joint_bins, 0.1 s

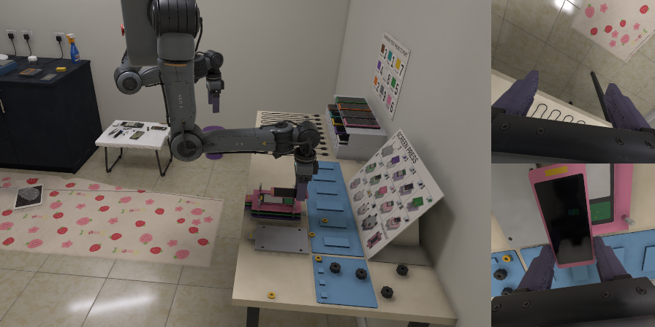R joints -4 1 8 100 6 -97 5, 407 -315 127, 0 -1 -100, 32 95 -1, 56. L joints -32 -1 9 134 16 -103 -23, 239 311 195, 0 0 -100, 0 100 0, 94. Torso joints 620. Base. Camera -54 -1219 828, 24 82 -52, 96 -27 3

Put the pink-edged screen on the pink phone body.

124 128 120 126 130 134 134 138 128 128 128 128 128 128 128 255 128 128 128 128
